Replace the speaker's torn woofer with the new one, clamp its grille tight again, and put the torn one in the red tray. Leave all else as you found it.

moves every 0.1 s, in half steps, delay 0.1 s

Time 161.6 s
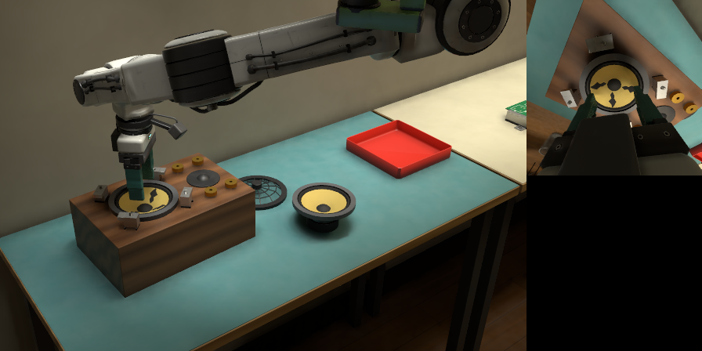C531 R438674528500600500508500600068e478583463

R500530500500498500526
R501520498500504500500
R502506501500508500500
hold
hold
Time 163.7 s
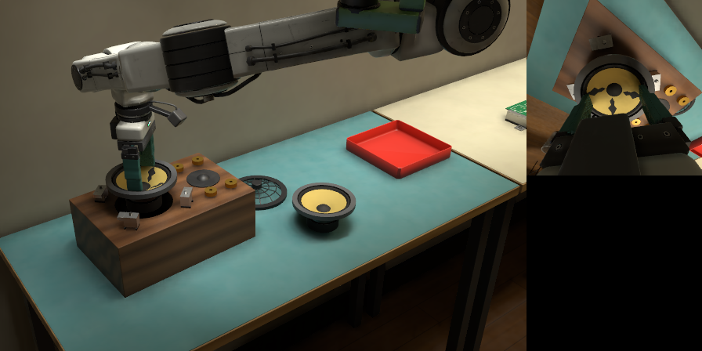C531 R438662528500600500511500599086e477574460

R537438524
R564446544
R590468560e495468521
R601486569e492478539
R607496573e490488547
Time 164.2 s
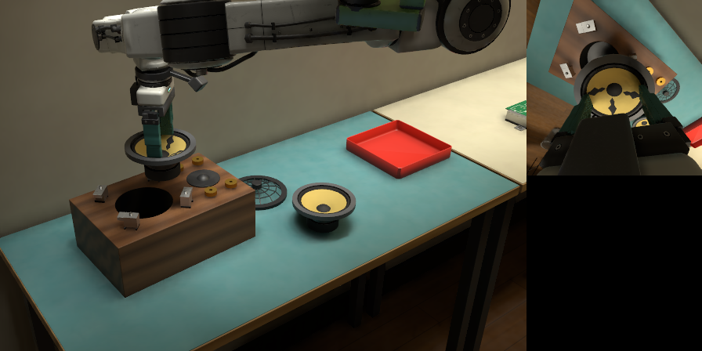C531 R454651538500600500511500599086e476567464

R609496575e492494556
R609496575e493498567
R607496573e496500574
R607496573e498500580
R607494573e502500588
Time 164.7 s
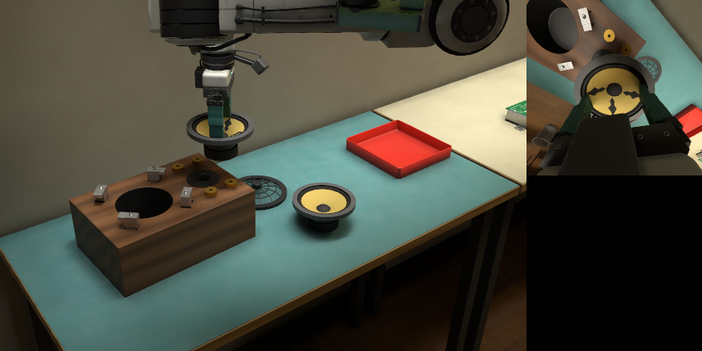C531 R482651558500600500510500599086e474566482

R609496575e509502593
R609496572
R609496572
R607496573
R607496573e535504605
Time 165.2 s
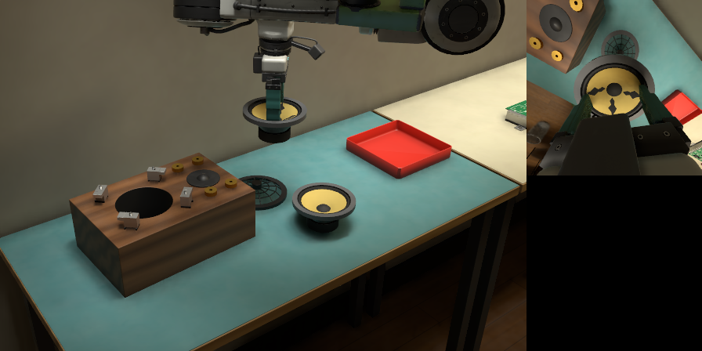C531 R511651578500600500510500599086e479569509

R607494573e544502606
R607494573e552506605
R607496573e561506604
R607496573
R607494573
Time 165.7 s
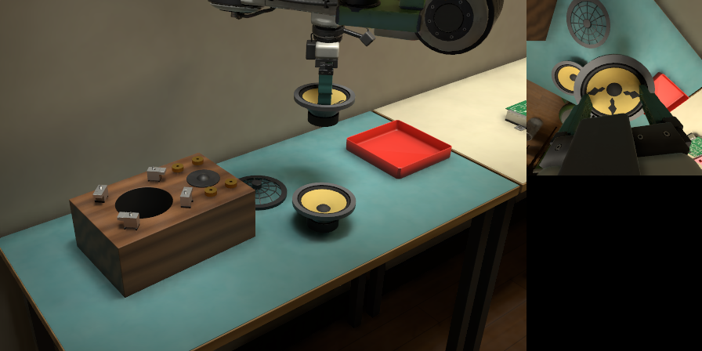C531 R539651598500600500510500599087e493571537

R609494572
R609496572e589506585
R607496573e597502581
R607496573
R606502572
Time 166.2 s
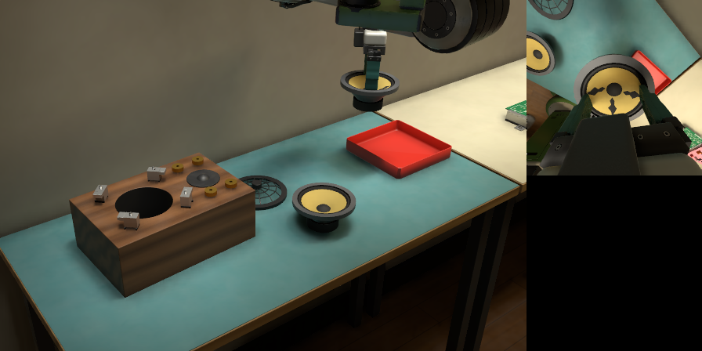C531 R568651618500600500511500599087e518574559

R601512569
R577552551e598534539
R547588534e576550521
R518604516502500501500e549560504
R504596505e532556496
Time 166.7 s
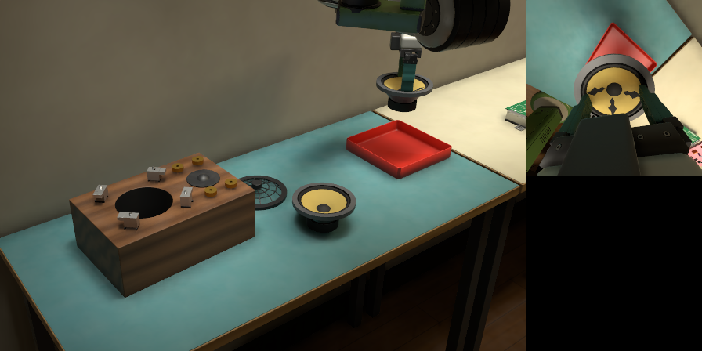C531 R589664632500600500510500599087e542585568

R497576500e521542495
R496556499
R496528499
R497506500
hold
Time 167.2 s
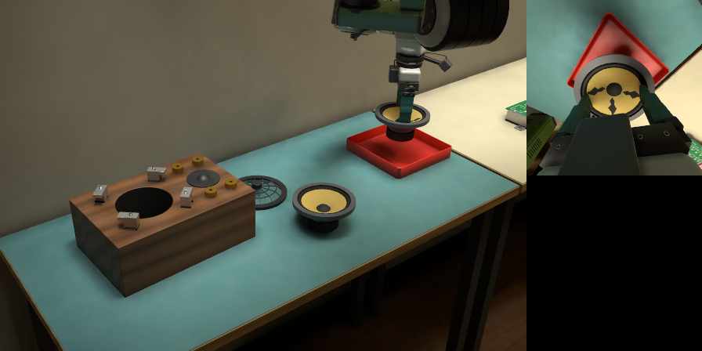C531 R588680632500600500511500599087e545593567

hold
hold
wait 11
R500530500
R500560500
R501562498
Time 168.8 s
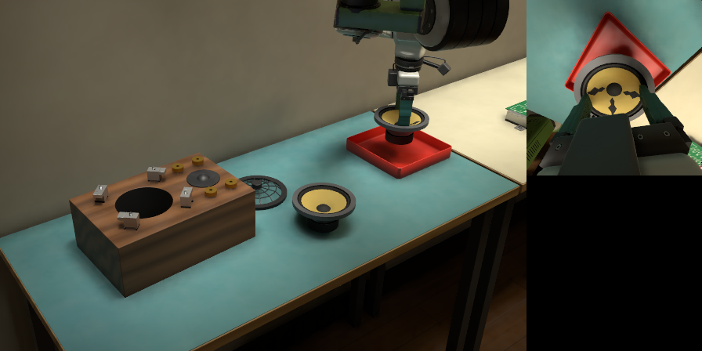C531 R588687632500600500511500599087e548597567

R500542500
R500524500
R500512500
hold
hold
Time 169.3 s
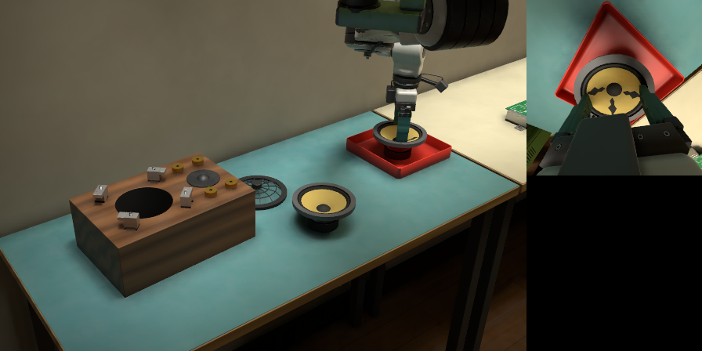C531 R588694632500600500511500599087e552601566

hold
R500500500500500500490
R500500500500500500490
R500500500500500500490
hold
hold
R501500498500500500486
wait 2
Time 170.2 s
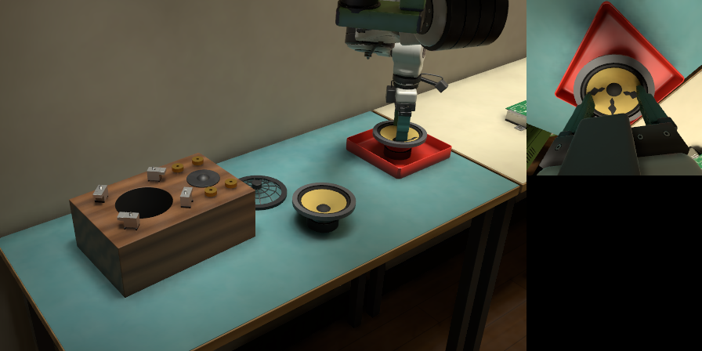C531 R589694632500600500511500599077e552601566

hold
hold
hold
hold
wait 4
R500486500
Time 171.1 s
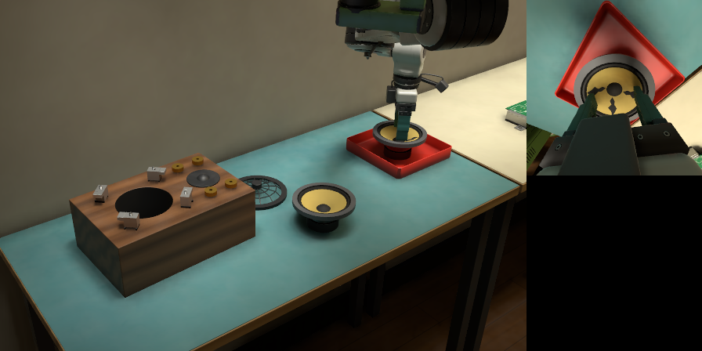C531 R588694632500600500511500599068e552601566

R498470499
R491456491e460468503
R482454477e441462499
R465462450
R447476424
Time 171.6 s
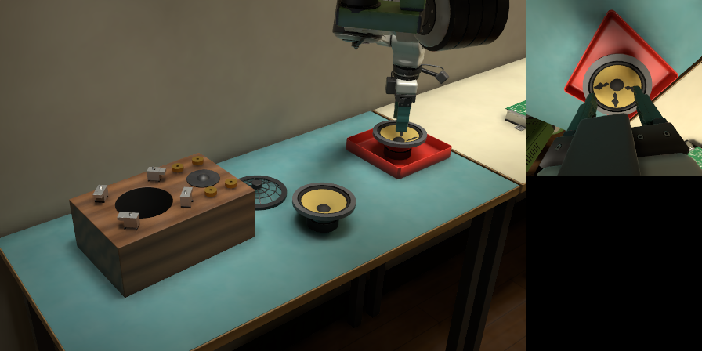C531 R586685628500600501511500599068e539594565

R432490406
R427498400e389482446
R426500394e395480441
R425500393e401484432
R425502393e409484428
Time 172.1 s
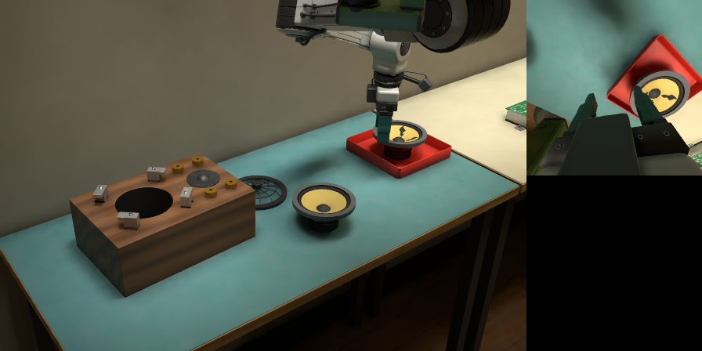C531 R568683603500600501511499599068e510589550

R425500396e417482424
R425500396e421484418
R425500396e427480414
R425502396e433476412
R427500397e440476406
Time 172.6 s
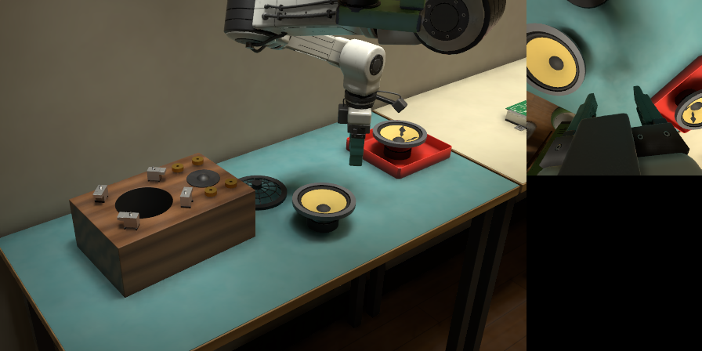C531 R548683575500600501511499599068e489584527

R432504406e450478412
R445508420e462482423
R460518443
R476526465
R487520483
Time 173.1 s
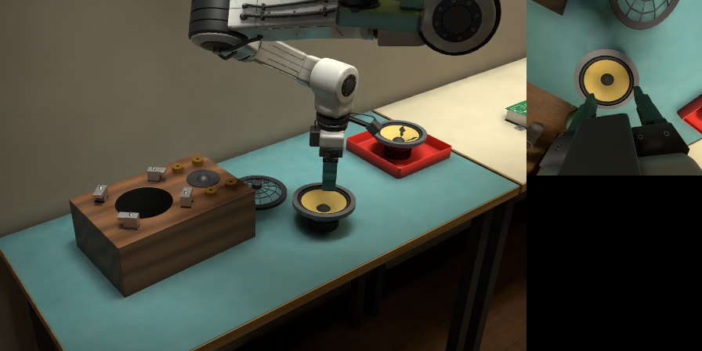C531 R533686554500600500511500599068e480582509

R496506495
hold
hold
R500512500500496500500
R500526500500494500500
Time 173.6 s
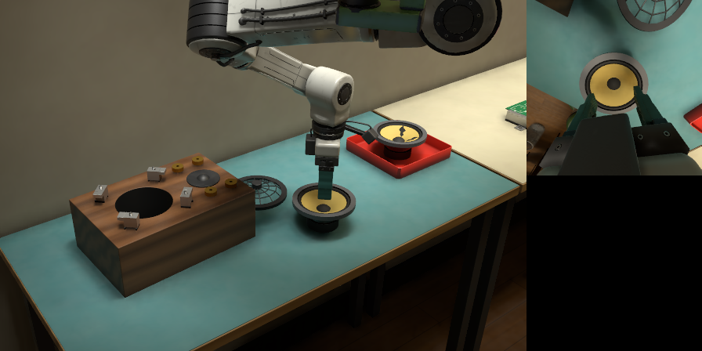C531 R532688553500600500510500599068e480583509

R498534499500494500500
R500532500500498500526e506520505
R500518500500504500500
R500506500500508500500
R500500500
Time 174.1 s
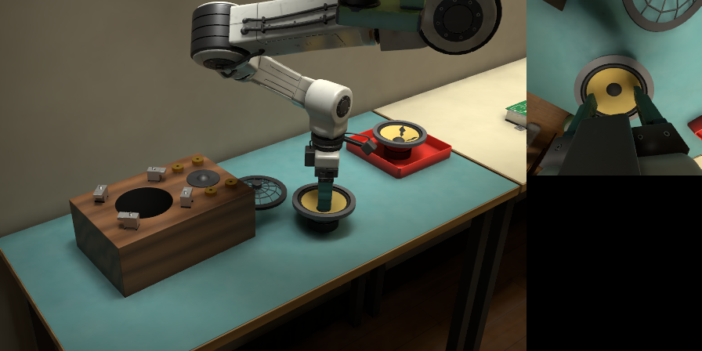C531 R532695553500600500509500600068e481587509

hold
hold
hold
hold
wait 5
R500490500
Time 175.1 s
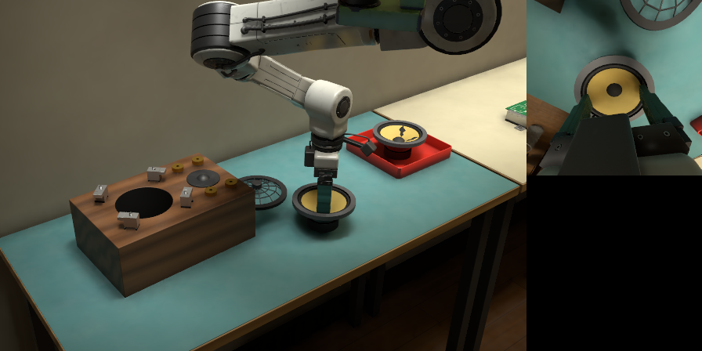C531 R532695553500600500511500599087e481587509

R500478500
R500458500
R501446498e493460500
R500444500
R502450501
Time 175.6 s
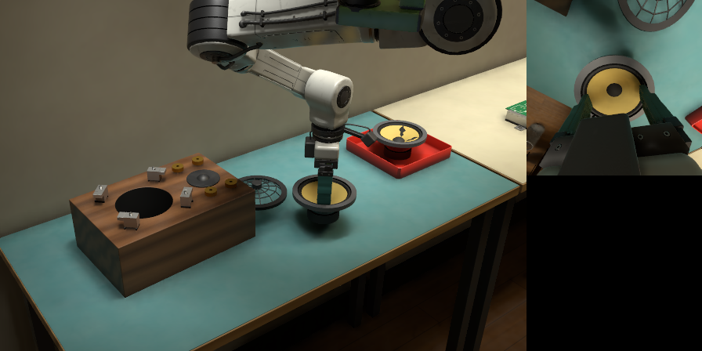C531 R532686552500600500511500599087e480580509

R500454500
R500454500
R500454500e497466498
R502454501e496460499
R501448498
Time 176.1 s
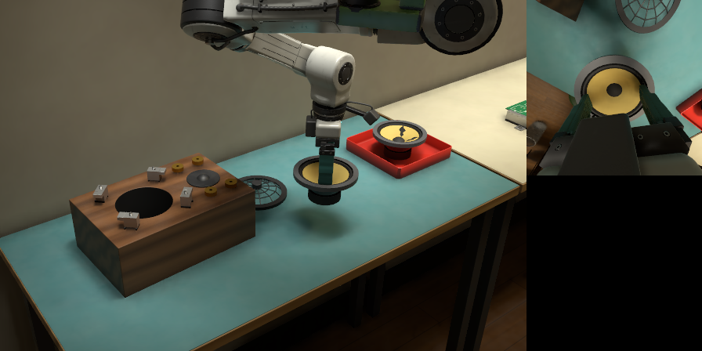C531 R532675553500600500511500599087e478571507

R500438500
R494420498e496440482
R485410497e496426472
R452420487
R418444480
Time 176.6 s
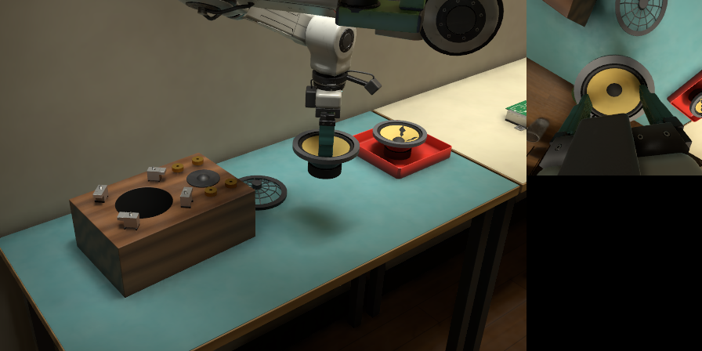C531 R530656552500600500511500599087e477556499

R394470472
R388488470e495478405
R385498471e500486418
R385498471e503492425
R384496469e504498431
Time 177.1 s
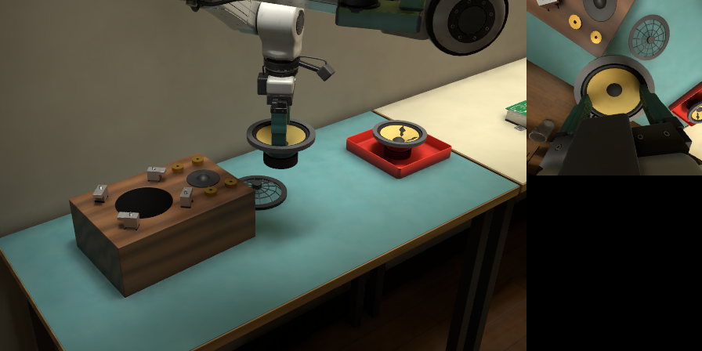C531 R501651545501600500511500599087e476551475

R384496469e505504439
R385498471e505508449
R385498471e505512456
R385496471e504514468
R385496471e502518477
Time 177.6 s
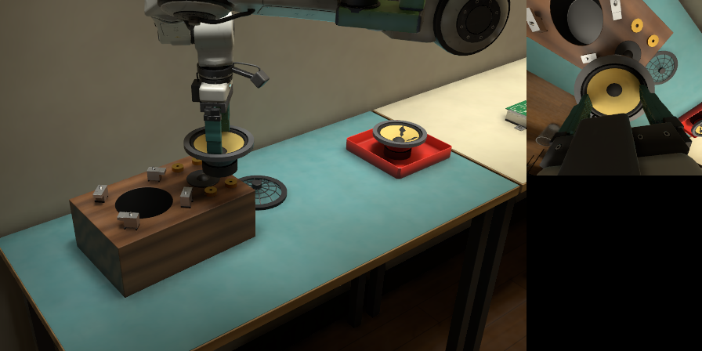C531 R470651536501600500511500599087e477554463

R385496471e501520486
R388500470e500524490
R406520476e497536500
R429538483e496542509
R460546491e496538512
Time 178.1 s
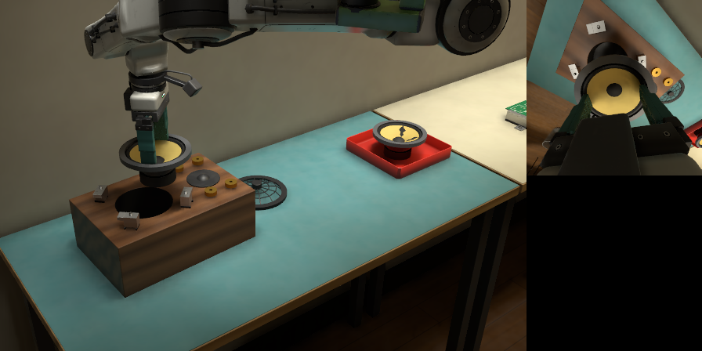C531 R442654529501600500511500599087e476563462

R482542497e496528512
R499532502
R500518503
hold
hold
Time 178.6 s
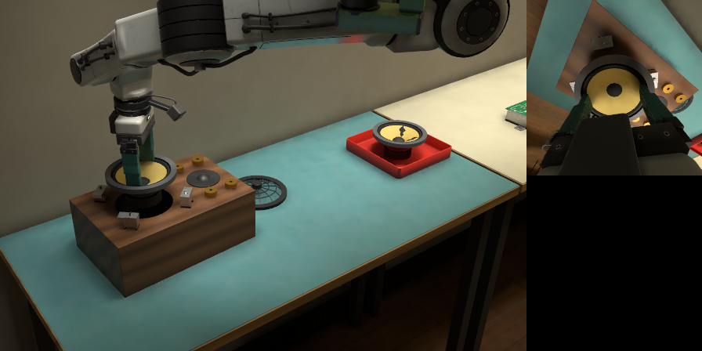C531 R438663528500600500511500599087e476569464

hold
R503496500
hold
hold
R500496500
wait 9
R500498500
R500510500
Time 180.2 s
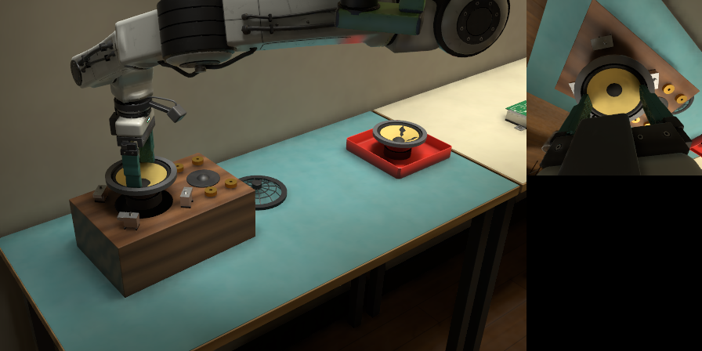C531 R438664528500600500511500599087e476569464

R500524500
R500544500
R500554500
R502550501
R502534501e501520513
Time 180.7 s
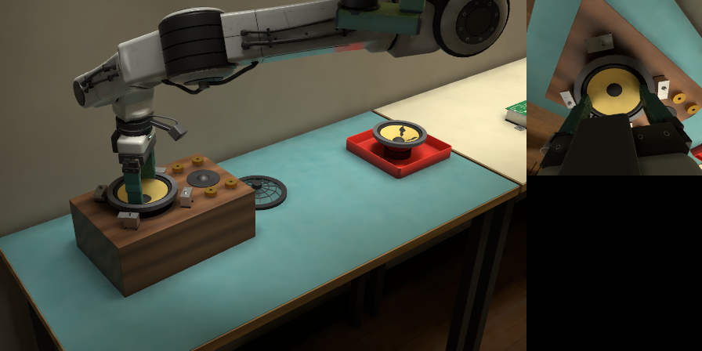C531 R438676528500600500511500599087e476578466

R502520501
R500508500
R501502498
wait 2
R501500498500500500490
R501500498500500500490
